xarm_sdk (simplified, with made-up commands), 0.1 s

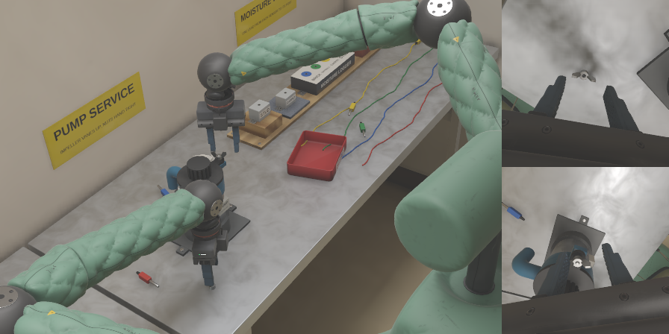R 860 -93 204, -1 0 -100, -63 -78 0, 46. L 668 98 54, 1 0 -100, 73 -69 1, 54. Camera -331 654 1199, 66 -45 -60, -60 -79 -6
right.set_servo_cartesian([860.4, -93.3, 204.5, 179.9, 0.3, -38.9])
right.set_gripper_position(357)
left.set_servo_cartesian([668.1, 98.0, 53.8, 179.6, -0.3, 46.7])
left.set_gripper_position(415)

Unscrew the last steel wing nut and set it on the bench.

right.set_servo_cartesian([865.7, -80.3, 203.5, 180.0, 0.2, -38.9])
right.set_gripper_position(358)
left.set_servo_cartesian([667.8, 99.0, 54.1, 179.5, -0.3, 46.7])
